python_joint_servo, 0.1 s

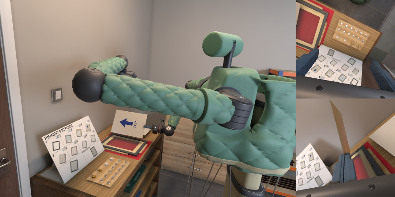R joints 43 82 -104 130 -58 -81 -23, 519 -473 172, 98 -20 -2, -19 -85 -50, 0. L joints 99 21 -85 110 -79 95 -91, 634 -97 510, 0 0 -100, 0 100 0, 110. Torso joints 857. Base. Camera 317 983 794, 13 -96 -25, -99 -15 6
right.servo_j([0.755, 1.432, -1.812, 2.274, -1.015, -1.413, -0.407])
right.gripper.move(0.000)
left.servo_j([1.734, 0.372, -1.482, 1.914, -1.383, 1.656, -1.584])
left.gripper.move(0.110)
torso.move(0.857)
base.move(0.000, 0.000, 0.000)

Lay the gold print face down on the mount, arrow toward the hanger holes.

right.servo_j([0.720, 1.370, -1.779, 2.280, -1.005, -1.448, -0.135])
left.servo_j([1.734, 0.372, -1.482, 1.915, -1.383, 1.656, -1.583])
